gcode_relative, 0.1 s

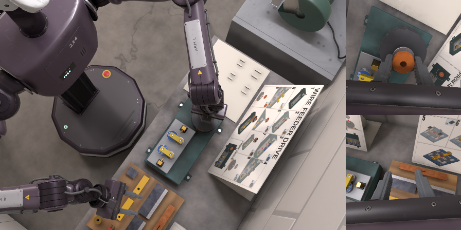R 542 -250 219, 68 25 -69, 35 -94 0, 40. L 562 139 138, 0 0 -100, 94 34 0, 37. Base. Camera 633 -167 1401, -13 18 -97, 82 57 0

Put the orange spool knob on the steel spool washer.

T2 G91 G1 X-0.3 Y-0.1 Z-1.7 A0.0 B0.0 C0.0 S24.7
